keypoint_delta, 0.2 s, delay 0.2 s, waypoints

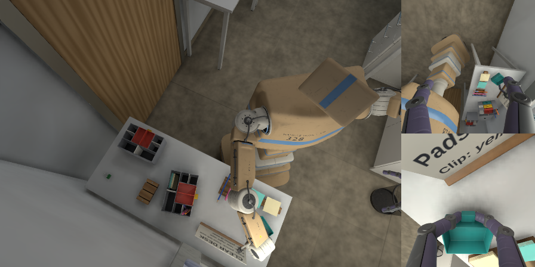R 259 1288 -131, 15 99 9, -51 0 86, 18, tips 0 -18 144, 0 17 146. L 719 932 65, -28 96 5, -27 -3 -96, 126, tips 0 75 146, 0 -74 147. Base. Camera 1316, 0 95 30, 100 0 0

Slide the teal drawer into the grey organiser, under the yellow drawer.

R518450537493501512508501488t500540473i500446453 L499500499502501501502500501 B500500500
